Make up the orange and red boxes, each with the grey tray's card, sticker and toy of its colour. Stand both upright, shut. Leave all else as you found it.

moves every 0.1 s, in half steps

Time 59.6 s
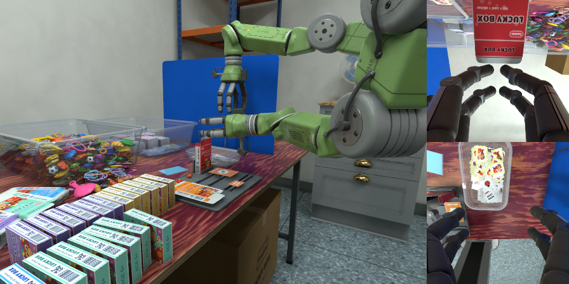C512 R520518486500600500552500585093t518445647i518555647m482555647r482445647e583462442 L496530450416511552447500415007t518510647i518487646m482490646r482510646e562513341

L502504498i500500501
Li500503500
hold
L500498498t500503500i500499500m500497500r500503500
L498488494498500496500t500509500i500493500m500491500r500509500
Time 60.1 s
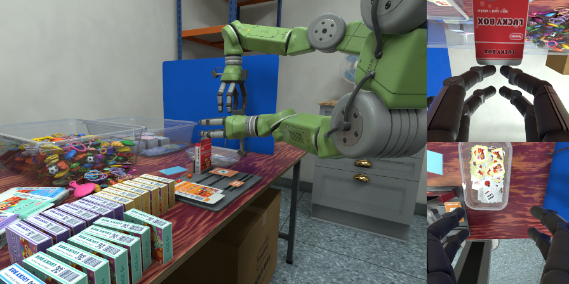C512 R520518486500600500552500585093t518445647i518555647m482555647r482445647e583462442 L496531450416511553447500415005t518510647i518489646m482490646r482510646e562513341

L498478488494498488500t500514500i500487500m500486500r500514500
L495470474485498476500t500515500i500485500m500484500r500516500
L489466458477500461500
L479474441469500449500m500494500
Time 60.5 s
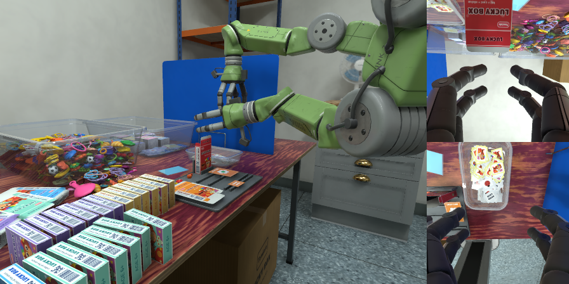C512 R520518486500600500552500585093t518445647i518555647m482555647r482445647e583462442 L495526444419530550448500415036t518526647i518475647m482474646r482526646e562511338

L474488435463500441500
L464506439462500437500
L455520449462502437500e458478567
L447536461460500437500e436478584
